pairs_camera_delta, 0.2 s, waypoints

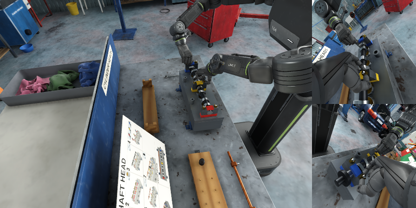R 184 -237 1014, 9 68 72, 42 63 -65, 6, tips 14 24 90, 15 50 92, 6 37 62, -8 33 55, -18 33 49. L 251 -117 894, 9 68 73, 48 62 -63, 6, tips 14 -24 91, 16 -49 93, 5 -36 62, -8 -33 55, -18 -33 50. Base. Camera 773, -9 -68 -73

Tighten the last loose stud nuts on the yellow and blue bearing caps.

R: position x=+0 y=+0 z=+0 grip=-6 thumb thumb_x=+3 thumb_y=+18 thumb_z=-9 index index_x=+4 index_y=-15 index_z=-11 middle middle_x=+0 middle_y=+0 middle_z=-3 ring ring_x=+0 ring_y=+1 ring_z=-2 little little_x=+0 little_y=+0 little_z=-2 | L: position x=+0 y=+1 z=+0 rotation rx=-0.1 ry=+0.0 rz=+0.0 grip=-6 thumb thumb_x=+3 thumb_y=-21 thumb_z=-12 index index_x=+4 index_y=+18 index_z=-15 middle middle_x=+0 middle_y=+0 middle_z=-3 ring ring_x=+0 ring_y=-1 ring_z=-3 little little_x=+1 little_y=+0 little_z=-2 | base forward=+0 left=+0 turn_left=+0.0
